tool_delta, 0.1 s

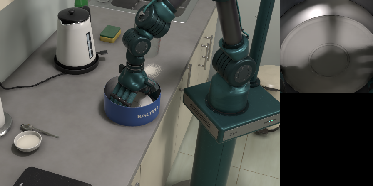R 4 983 1214, -3 100 -4, -69 -5 -72, 126, tips 0 -79 142, 35 80 143, 12 86 140, -12 86 140, -35 79 144. Camera 1005, 2 61 79, 100 -3 0

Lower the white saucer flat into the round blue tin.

R500501498499500500500t500496497i500501500m500492504r500493504l500503499
